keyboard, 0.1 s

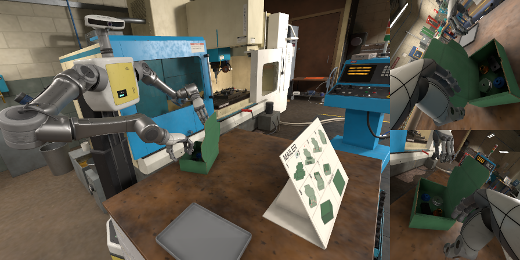R -101 398 735, 10 98 20, 74 -21 64, 55, tips 13 16 134, 24 86 136, 6 88 136, -11 84 131. L 23 363 1069, 34 93 -14, -7 17 98, 30, tips 15 -27 134, 25 -74 135, 6 -74 135, -11 -75 132. Base. Camera 1404, -3 36 93, 100 9 0

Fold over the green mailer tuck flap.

R> d4 s2 i3 e3 j1 x16 thumb 0 3 0 index 0 2 0 middle 0 -4 0 ring 0 1 0 L> r7 s5 k1 q4 j1
